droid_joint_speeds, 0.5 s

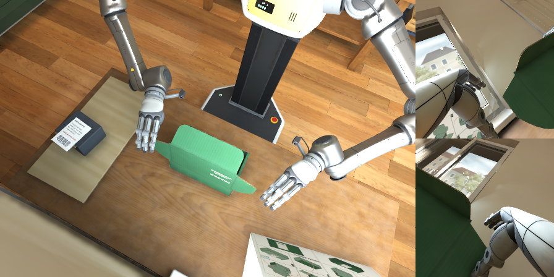R joints 76 56 -117 97 -53 -58 153, 723 -145 207, 75 31 -59, 55 22 81, 104, tips 9 -9 133, 25 110 135, 7 111 135, -11 112 132. L joints 35 65 -61 97 -71 -28 143, 698 240 209, 74 -30 -60, -56 22 -80, 104, tips 9 10 133, 25 -108 136, 7 -112 136, -11 -113 132. Torso joints 754. Base. Camera 1013 119 989, -44 -14 -88, -45 89 9

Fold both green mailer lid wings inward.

[0.01, -0.04, 0.02, -0.10, 0.01, 0.05, 0.04, 0.00, 0.000, 0.000, 0.000, 0.000, 0.003, 0.000, 0.000, 0.002, 0.000, 0.000, 0.000, 0.000, 0.10, -0.12, 0.01, -0.22, -0.12, 0.07, 0.13, 0.00, 0.000, 0.000, 0.000, 0.000, 0.000, 0.000, 0.000, 0.000, 0.000, 0.000, 0.000, 0.000, -0.004, 0.000, 0.000, 0.000]
